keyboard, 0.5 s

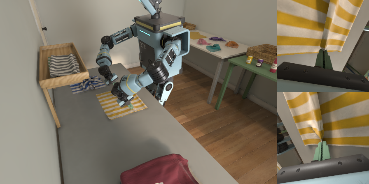R -187 773 1230, 41 89 21, -79 46 -40, 2. L -50 771 943, 41 89 20, 80 -46 39, 2. Base. Camera 1611, 0 56 83, 100 0 0

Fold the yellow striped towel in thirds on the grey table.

R> d6 f5 w4 k1 z11 L> d6 f5 w3 z11
